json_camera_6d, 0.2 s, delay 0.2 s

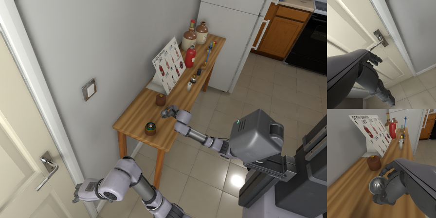R 13 30 1419, -71 30 63, 38 -60 71, 34, tips 14 12 124, 23 79 126, 5 44 63, -12 42 56, -28 40 51. L -256 326 811, -9 69 72, 94 29 -16, 96, tips 15 12 123, 26 -105 124, 5 -106 125, -16 -106 122, -40 -102 103. Base. Camera 1892, 9 -69 -72
{"right": {"position": [0.013, 0.030, 1.419], "rotation": [-0.591, -0.744, -0.313, 0.378, -0.598, 0.707], "gripper": 0.034, "thumb": [0.014, 0.012, 0.124], "index": [0.023, 0.079, 0.126], "middle": [0.005, 0.044, 0.063], "ring": [-0.012, 0.042, 0.056], "little": [-0.028, 0.040, 0.051]}, "left": {"position": [-0.256, 0.326, 0.811], "rotation": [0.320, -0.663, 0.677, 0.943, 0.291, -0.161], "gripper": 0.096, "thumb": [0.015, 0.012, 0.123], "index": [0.026, -0.105, 0.124], "middle": [0.005, -0.106, 0.125], "ring": [-0.016, -0.106, 0.122], "little": [-0.040, -0.102, 0.103]}, "base": [0.000, 0.000, 0.000]}

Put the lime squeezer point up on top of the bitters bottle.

{"right": {"position": [-0.047, 0.063, 1.348], "rotation": [-0.647, -0.635, -0.422, 0.160, -0.654, 0.739], "gripper": 0.019, "thumb": [0.016, 0.028, 0.123], "index": [0.022, 0.065, 0.124], "middle": [0.005, 0.044, 0.063], "ring": [-0.012, 0.042, 0.056], "little": [-0.027, 0.040, 0.051]}, "left": {"position": [-0.256, 0.326, 0.811], "rotation": [0.320, -0.663, 0.676, 0.943, 0.291, -0.161], "gripper": 0.096, "thumb": [0.015, 0.012, 0.123], "index": [0.026, -0.105, 0.124], "middle": [0.005, -0.106, 0.125], "ring": [-0.016, -0.106, 0.122], "little": [-0.040, -0.102, 0.103]}, "base": [0.000, 0.000, 0.000]}
